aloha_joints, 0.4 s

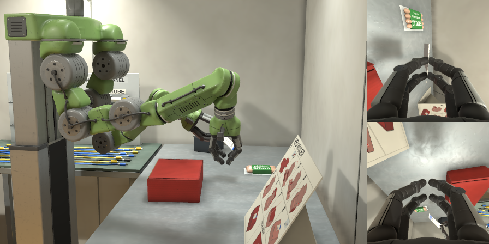R joints 4 15 75 25 136 155 -59, 581 -144 181, -1 34 -94, -100 1 1, 4, tips 18 -10 146, 18 9 147, -18 9 146, -18 -10 147. L joints -12 -31 37 126 136 91 -19, 507 183 185, 84 12 -53, 54 -4 84, 0, tips 19 7 146, 18 -5 147, -18 -7 145, -18 5 146. Torso joints 681. Base. Camera 741 -1498 531, -21 96 -17, 98 21 -1
[-0.202, -0.533, 0.641, 2.204, 2.373, 1.591, -0.327, 0.00, 0.019, 0.007, 0.146, 0.018, -0.005, 0.147, -0.018, -0.007, 0.145, -0.018, 0.005, 0.146, 0.064, 0.259, 1.314, 0.441, 2.373, 2.704, -1.035, 0.03, 0.018, -0.010, 0.146, 0.018, 0.009, 0.147, -0.018, 0.009, 0.146, -0.018, -0.010, 0.147, 0.681, 0.000, 0.000, 0.000]

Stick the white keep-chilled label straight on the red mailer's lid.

[-0.590, -0.405, 0.566, 2.060, 2.022, 1.557, 0.059, 0.00, 0.019, -0.003, 0.142, 0.018, 0.007, 0.141, -0.018, 0.003, 0.141, -0.018, -0.007, 0.140, 0.065, 0.258, 1.315, 0.441, 2.374, 2.704, -1.036, 0.03, 0.018, -0.010, 0.147, 0.018, 0.010, 0.147, -0.018, 0.010, 0.146, -0.018, -0.010, 0.147, 0.681, 0.000, 0.000, 0.000]
